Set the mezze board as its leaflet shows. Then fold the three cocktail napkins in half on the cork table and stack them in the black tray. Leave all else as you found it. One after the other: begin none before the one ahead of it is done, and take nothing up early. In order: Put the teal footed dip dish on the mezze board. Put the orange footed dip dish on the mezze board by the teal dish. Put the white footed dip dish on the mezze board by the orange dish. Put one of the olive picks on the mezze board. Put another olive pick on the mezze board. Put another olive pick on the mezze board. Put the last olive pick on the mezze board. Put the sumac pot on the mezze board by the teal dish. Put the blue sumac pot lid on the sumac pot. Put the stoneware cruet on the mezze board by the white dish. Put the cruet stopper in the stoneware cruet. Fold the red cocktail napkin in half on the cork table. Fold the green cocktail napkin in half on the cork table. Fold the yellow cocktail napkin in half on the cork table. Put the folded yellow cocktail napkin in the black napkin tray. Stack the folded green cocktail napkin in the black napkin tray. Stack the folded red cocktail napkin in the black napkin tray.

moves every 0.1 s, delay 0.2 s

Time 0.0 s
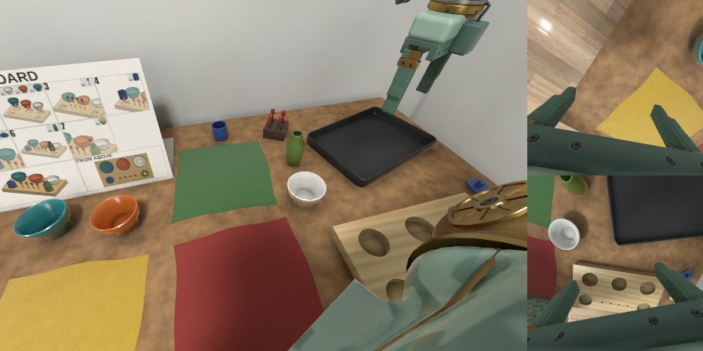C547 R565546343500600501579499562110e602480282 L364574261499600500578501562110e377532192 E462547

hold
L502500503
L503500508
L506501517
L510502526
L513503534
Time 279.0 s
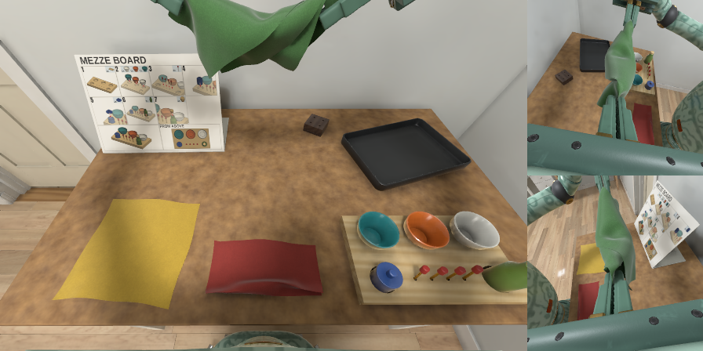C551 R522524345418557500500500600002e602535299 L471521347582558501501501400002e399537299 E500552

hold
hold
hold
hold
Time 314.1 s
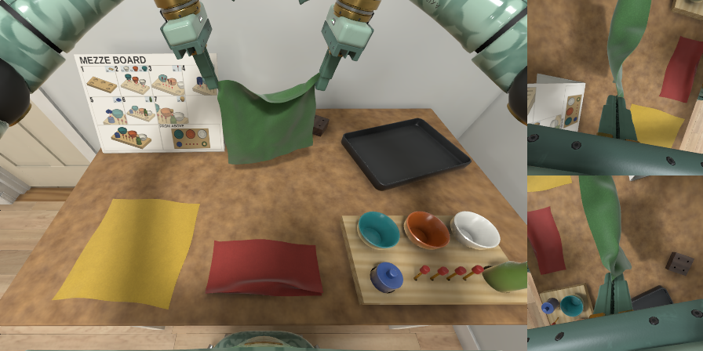C551 R531558361479598500500500600002e584528307 L473558361521598500501500400001e420529308 E500552

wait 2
R500501501 L499501501
R501503502500500499500 L498503502500500501500
R502506505500500498500 L497506505500500502500
R503509507500500497500 L496509507500500503500
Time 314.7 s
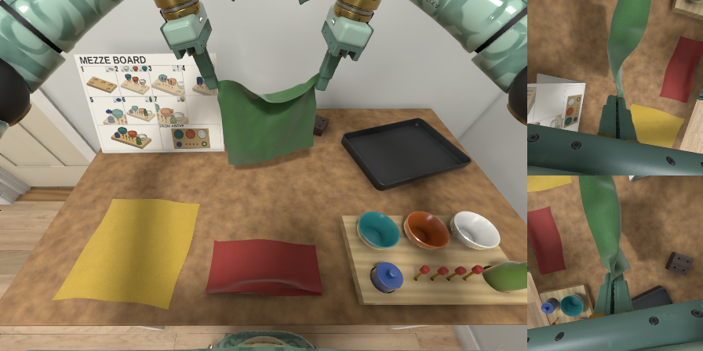C551 R531559361479598500500500600002e583528307 L473558361520598500501500400001e420529308 E500552

R504510508500500496500 L495510508501500504500
R504510507500500496500 L494510508501500504500
R502507505 L496507505
R501504503500500498500 L498505503500500501500
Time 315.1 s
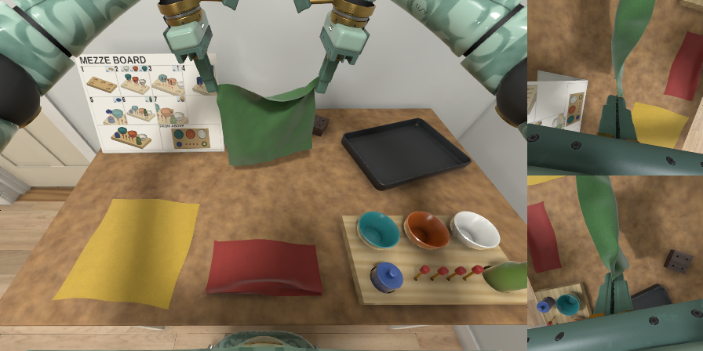C551 R532562364483599500500500600002e581529308 L471562364516599500501500400001e422530308 E500552

R501501502
L499500500500500501500
hold
hold
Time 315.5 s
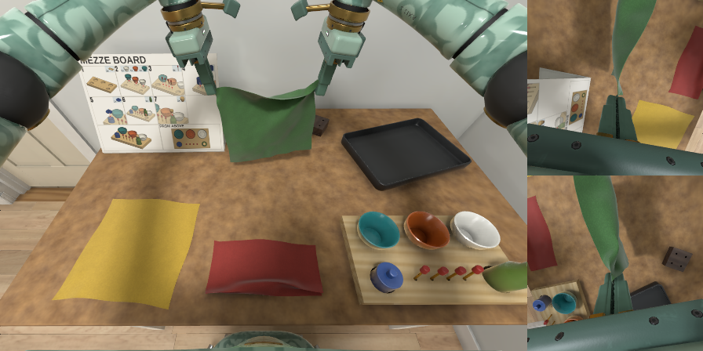C551 R532565366486599499500501600002e578530308 L470564366514599500501500400001e424531309 E500552

hold
hold
hold
hold
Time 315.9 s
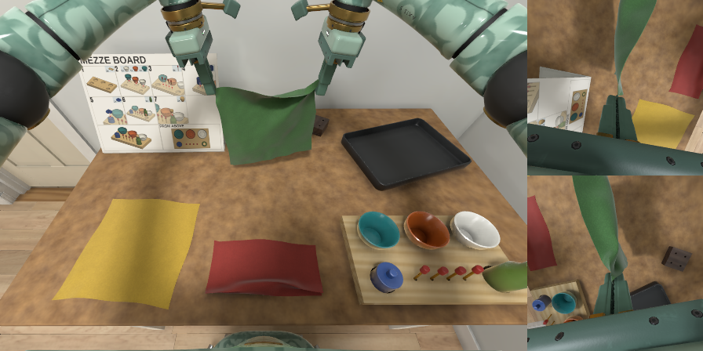C551 R533565366486599499500501600002e578530308 L470564366513599500501500400001e424531309 E500552

hold
hold
hold
hold
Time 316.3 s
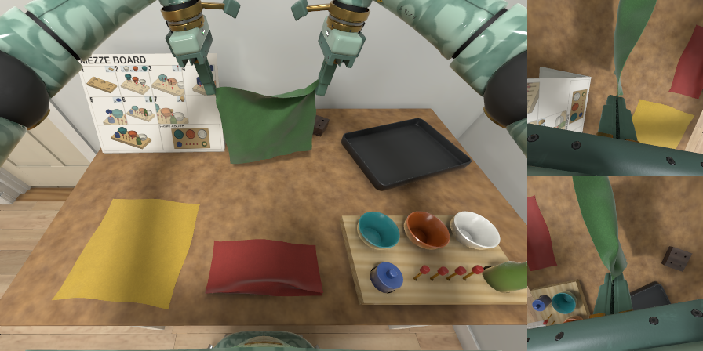C551 R533565366486599499500501600002e578530308 L470564366513599500501500400001e424531309 E500552

hold
hold
hold
hold
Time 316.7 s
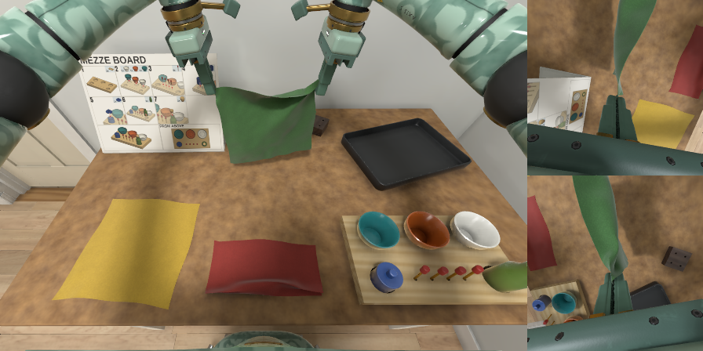C551 R533565366486599499500501600002e578530308 L470564366514599500501500400001e424531309 E500552

hold
hold
hold
R500502498 L500502498
